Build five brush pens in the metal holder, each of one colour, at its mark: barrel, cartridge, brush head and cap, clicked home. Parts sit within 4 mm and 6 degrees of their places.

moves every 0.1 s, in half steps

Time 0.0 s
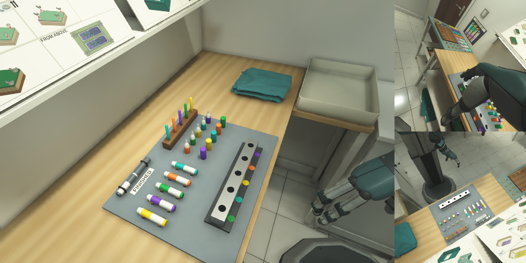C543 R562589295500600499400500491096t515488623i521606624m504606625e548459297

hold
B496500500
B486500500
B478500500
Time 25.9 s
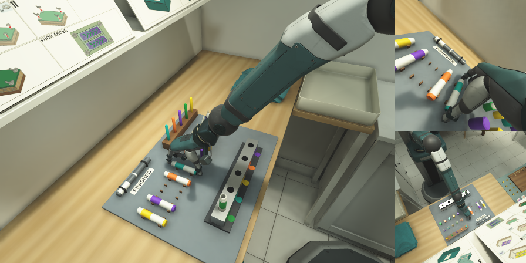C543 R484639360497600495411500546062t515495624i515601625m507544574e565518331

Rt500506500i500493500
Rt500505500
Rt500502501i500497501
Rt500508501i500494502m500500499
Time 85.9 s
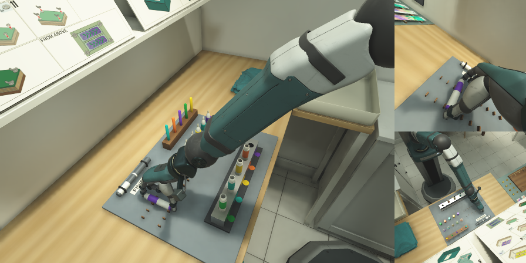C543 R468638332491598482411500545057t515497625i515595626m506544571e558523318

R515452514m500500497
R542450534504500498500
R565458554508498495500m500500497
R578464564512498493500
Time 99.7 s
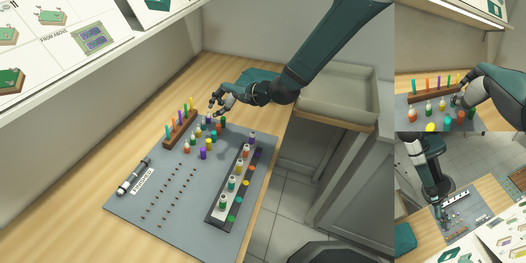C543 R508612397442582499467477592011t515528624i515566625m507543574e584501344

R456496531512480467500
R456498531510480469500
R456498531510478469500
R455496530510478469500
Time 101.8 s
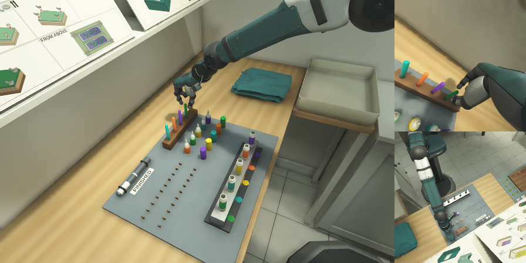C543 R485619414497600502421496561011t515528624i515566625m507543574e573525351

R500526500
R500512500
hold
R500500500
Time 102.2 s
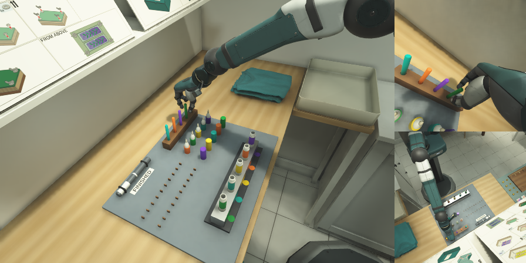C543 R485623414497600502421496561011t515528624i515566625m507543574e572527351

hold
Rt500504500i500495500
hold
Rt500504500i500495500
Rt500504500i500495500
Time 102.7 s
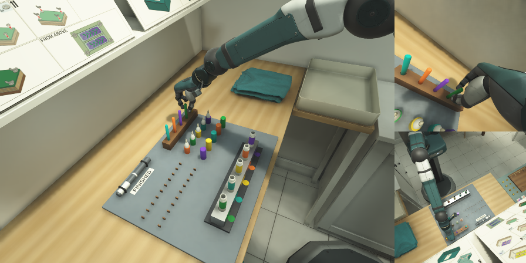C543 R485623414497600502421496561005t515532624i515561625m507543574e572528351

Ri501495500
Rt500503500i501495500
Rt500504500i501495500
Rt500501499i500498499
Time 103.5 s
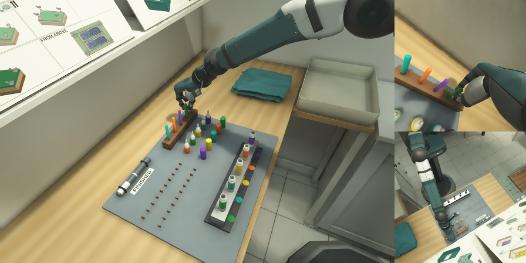C543 R485623414497600502421496561000t515535624i516555625m507544572e572527351

R501450498m500500497
R504428486m500500497
R510422466500498500500m500500497
R516438434500494500500
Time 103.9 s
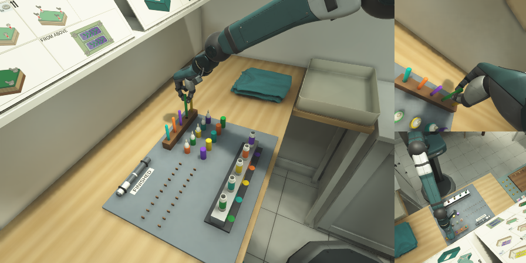C543 R486610411497600502421496561000t515535624i516556625m507544568e575517348

R523460408498490499500m500500497
R526474396498488499500
R528476392500488500500m500500497
R527478391500486500500
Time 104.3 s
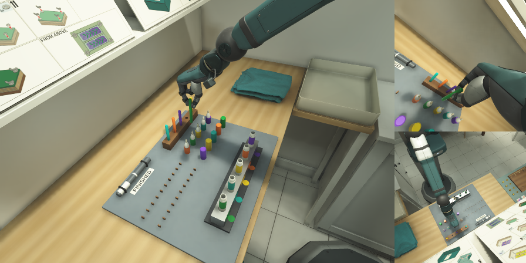C543 R491603391496600502416495555000t515535624i516556625m507544565e580501338

R527478391498486499500
R527478391498486499500m500501498
R527478391498486499500
R525478390498484499500
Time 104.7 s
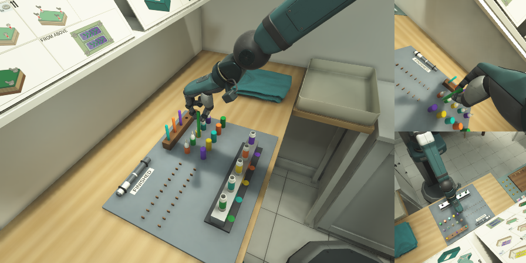C543 R498598369496600502411495546000t515535624i516556625m507545563e587489327

R525478390498484499500
R525478390498482499500
R525478390498482499500
R526478389498480499500
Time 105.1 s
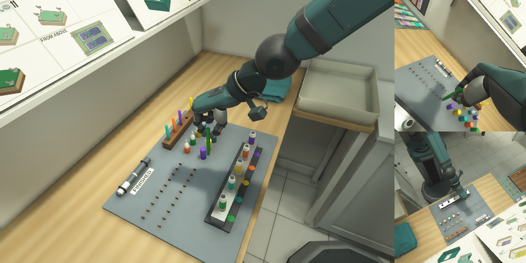C543 R503593346496600502406496534000t515535624i516556625m507545563e594481317

R525478390498480499500
R522482398498480499500
R518492412498484499500
R511508443498490499500
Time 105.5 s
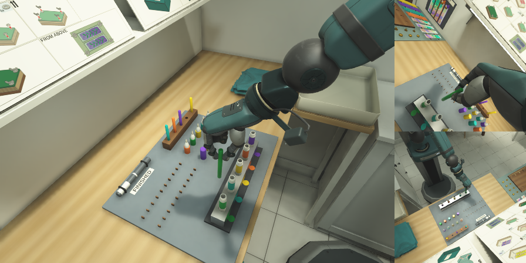C543 R509590326496600501402496522000t515535624i516556625m507545563e601476309

R504522472
R499520490500498500500
hold
hold
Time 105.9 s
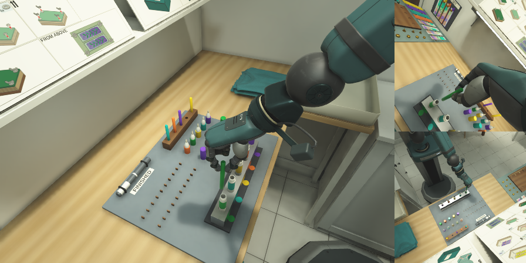C543 R509593323496600501402496519000t515535624i516556625m507545563e599477309

hold
hold
R503512495500498500500
R508522488
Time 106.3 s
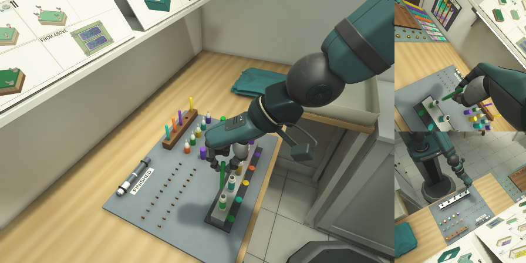C543 R509594322496600501402496519000t515535624i516556625m507545563e599477309

R506526490
R503522495
R501516498
R500512500501500498500
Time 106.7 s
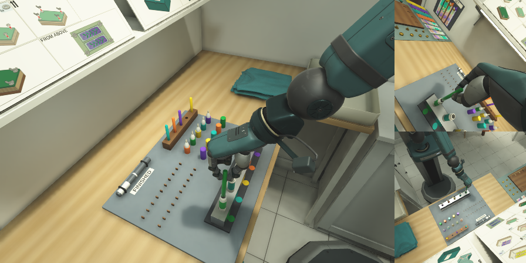C543 R510598321496600501402496518000t515535624i516556625m507545563e596479309

R500512500
R500510500
R500506500500500500500
hold
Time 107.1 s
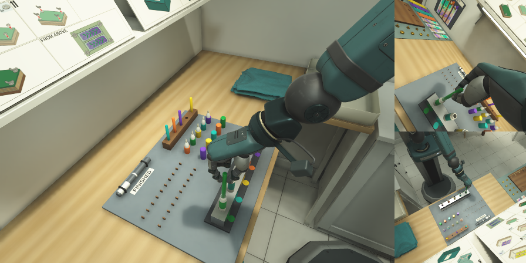C543 R510600321497600501402497518000t515535624i516556625m507545563e595479309

hold
R500500500t501505499i501495499
Rt500502500i500498500
R500498500t500499500i500501500
R500496500t500497500i500503500
R500482500i500503499
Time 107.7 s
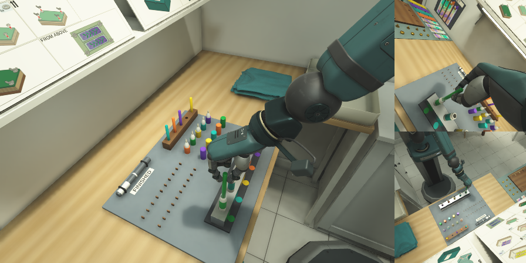C543 R510600321497600501402497518003t515533624i516557626m507545563e595479309

R502468501t500498500
R502460501t500499500i499504500m500499503
R501462503m500499504
R501476503m500497506
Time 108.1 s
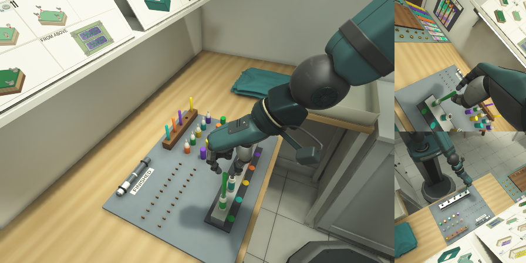C543 R510592321497600501402496518006t515532624i516561625m507544565e600476308

Rm499500507
R500500500t500499500i500501500m499501505
Rm500500503
Rt500504500i500495500m500500504
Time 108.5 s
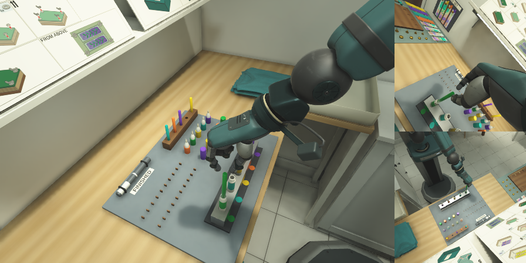C543 R511591321497600501402497518007t515531624i515563625m506543571e601476308

Rt500504500i500495500m500500503
Ri500495500
Rt500503500i501495500
Rt500503500i501495500
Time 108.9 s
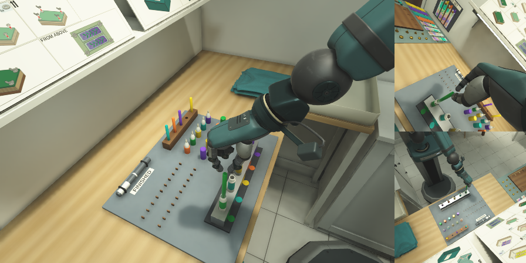C543 R511591321497600501402497518000t515535624i516557626m506543574e601476308

Ri501495500
Rt500503501i500495500
Rt500503501
Rt500504500
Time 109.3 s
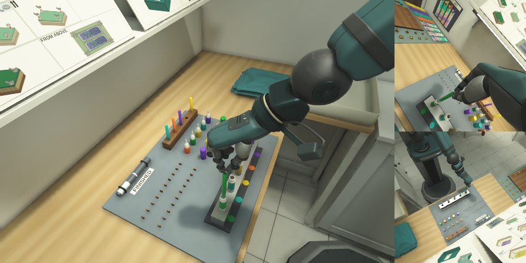C543 R511591321497600501402497518000t515538625i517552626m506543574e601476308

R500504500t500503499i500497499
R499510497t500505498i500496499m500500499
R501516498m500500498
R502518501t500506499m500500497
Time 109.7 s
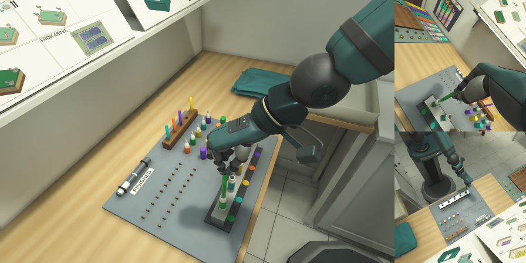C543 R510593321496600501402496518000t515539625i517550625m506543573e600477308

R502522501500502500500t500507498i501493498m500500497
R503532499t501508497i502492497m500500497
R503548499m500500497
R504558500499500497500m500500497
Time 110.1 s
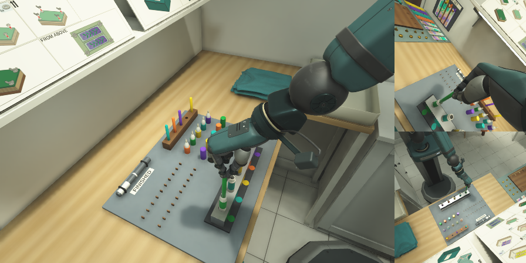C543 R510596321495600501402495519000t515538625i518548624m506544570e597478309

R504566500m500500497
R503570502i500495498
R502572501
R504570500
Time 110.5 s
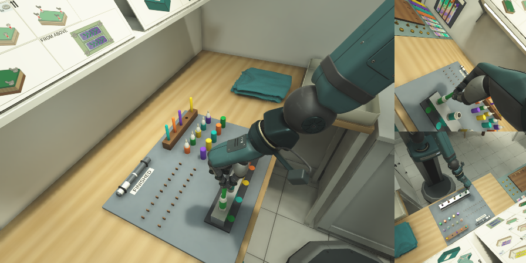C543 R510607321496600500402496519000t515537625i518547624m506544567e590483310

R504560500
R504548500
R504534500
hold
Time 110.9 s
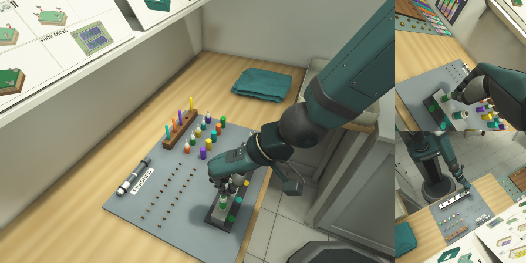C543 R510613321496600500402496519000t514537625i517547624m506544567e585486311

hold
R495498511499502497500
R486480526499504497500t501506498i500501500m500500501
R464478556500510500500t501498500i499511502m500500505
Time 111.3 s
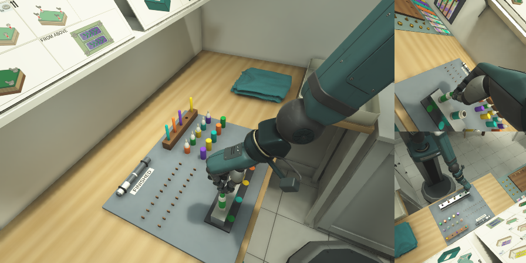C543 R509612323497600500402497520000t515537625i517547624m506544567e586486312

R450484582502514501500t501492500i498519502m500500506
R442492598500516500500t500491500i497520502m500500506
R441496600500516500500i499512500
R443498601502514501500i500504499
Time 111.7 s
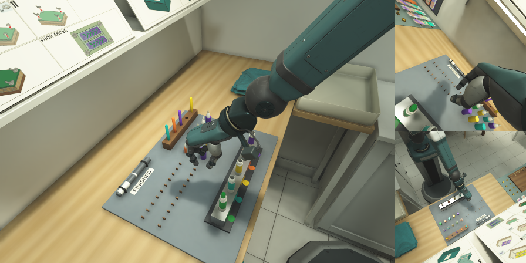C543 R497609342497600500405497531010t515529625i515566627m506543574e582490319

R443498601502514501500i500500499
R443498601502514501500
R444498599502512501500
R444496599502512501500
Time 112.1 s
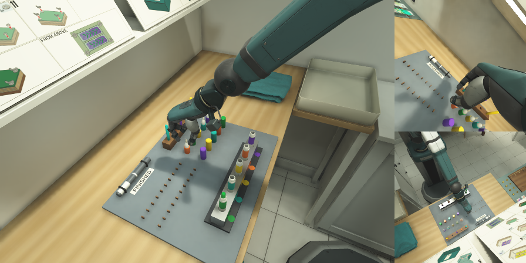C543 R485609362497600501408497540011t515528625i515565626m506543574e576499327

R442498598502512501500
R444500595502510501500
R450504586502508501500
R464514560502506501500
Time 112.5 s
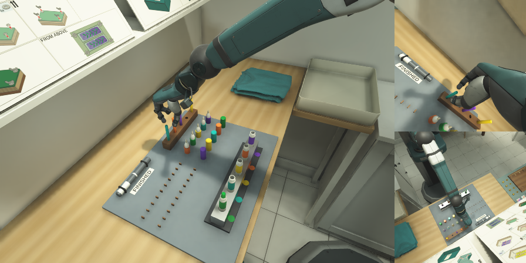C543 R473609381498600501411497546011t515528625i515565626m506543574e570513336

R480522535
R493516515
hold
hold
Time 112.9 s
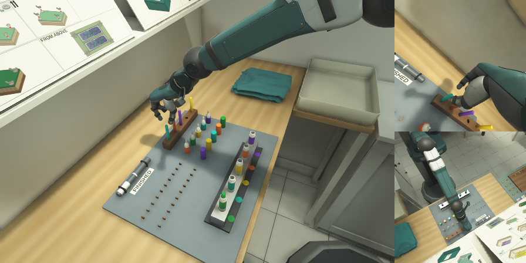C543 R471612386497600502412497547011t515528625i515565626m506543574e568518338

R500500500
R500504500
R501516498
R503530499
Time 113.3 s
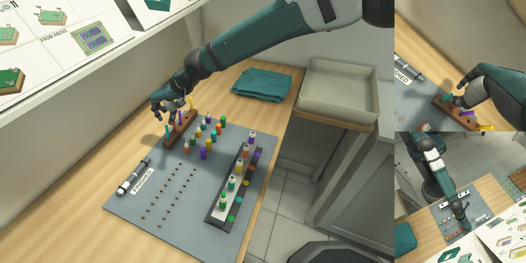C543 R471613386497600502412496547011t515528625i515565626m506543574e568519338

R501540498
R500542500
R500536500
R503526499
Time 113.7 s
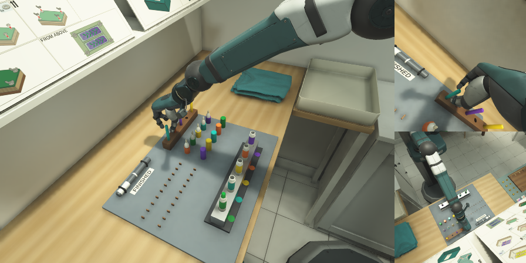C543 R471621386497600502412497547011t515528625i515565626m506543574e566524339

R500512500
R500504500
hold
hold
Rt500506500i500495500
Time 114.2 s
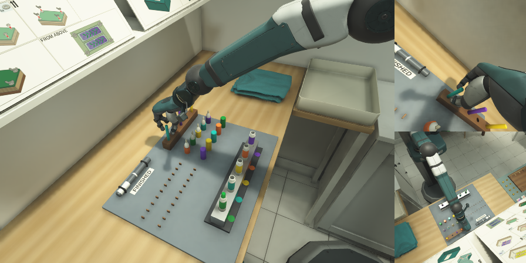C543 R471623386497600502412496547011t515528625i515565626m506543574e566525339

hold
Rt500506500i500494500
Rt500505500i501494500
Rt500505500i501494500
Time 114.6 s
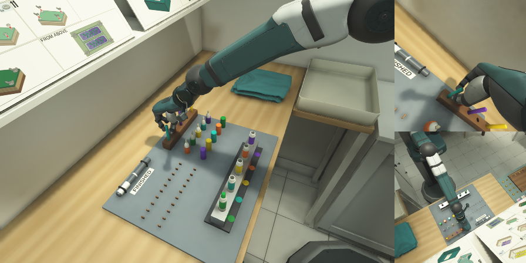C543 R471623386497600502412497547002t515534625i516559626m506543574e566525339

Rt500505500i501494500
Rt500503499i500497499
Rt501506497i501493497m500500498
R500498500t501509496i501491496m500500497
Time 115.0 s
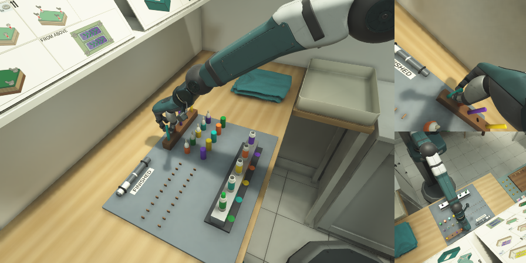C543 R471623386497600502412497547000t515536625i516557626m506543574e566524339

R500478500t501509497m500500497
R504452498t501510497i502491497m500500497
R515436484m500500497
R531434466500498500500m500500497
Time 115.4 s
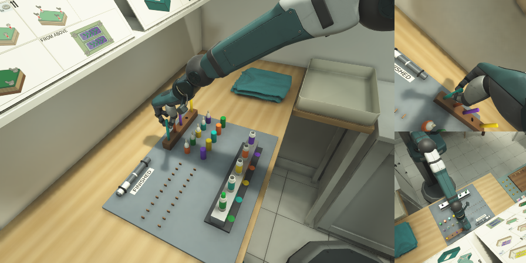C543 R472615385497600502412496547000t515536624i517556625m506544570e568518338

R549444446500496500500
R560456432500496500500t501509498i501491497m500500497
R567464424498494499500
R567466424499494497500
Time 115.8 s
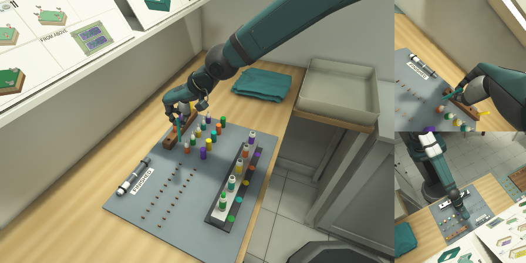C543 R484605372496600502410496544000t515536624i517556626m506544567e577500330

R567466424499492497500t501509497m500500497
R566466423498492499500
R567466422498492499500
R567466422498492499500m500501498
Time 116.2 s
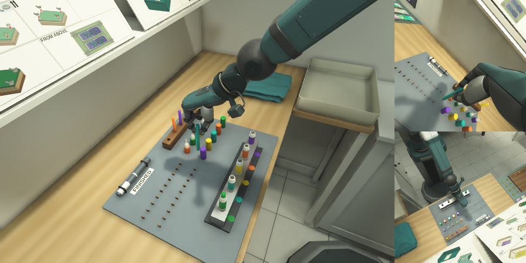C543 R498597356496600501408496539000t515536624i517556626m506544564e588486322

R568466423498490499500
R566468423499490497500
R559474431499490497500
R549484441498492499500
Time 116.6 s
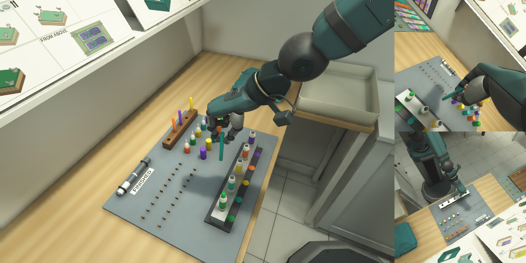C543 R512591341496600501406496533000t515536624i517556626m506545562e601477314

R530504464
R511518483
R502518494
R499508497500498500500
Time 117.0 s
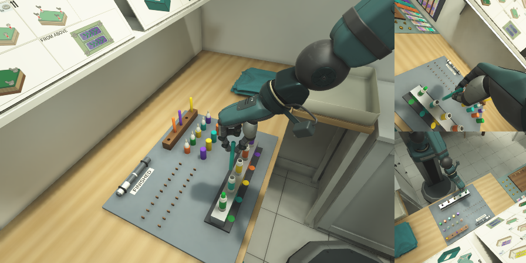C543 R516593336496600500405496531000t515536624i517556626m506545562e603476312

hold
hold
hold
R503510495500498500500
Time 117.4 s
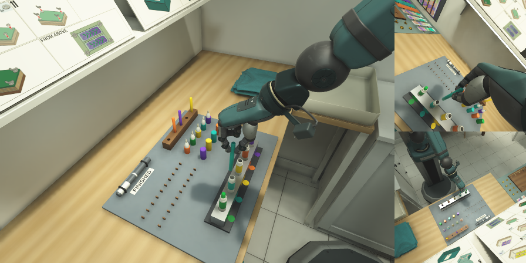C543 R516593336496600501405496531000t515536624i517556626m506545562e603476312

R509522489503496499500
R506526490
R503522495500498500500
R501516498
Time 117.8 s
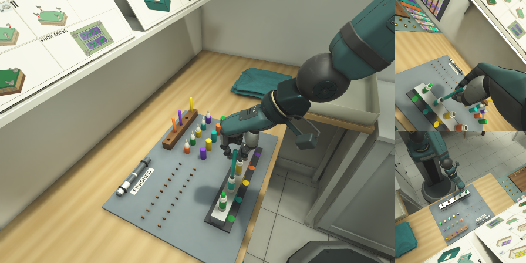C543 R517598334497600502404496529000t515536624i517556626m506545562e600477312

R500512500
R500512500
R500510500
R500506500
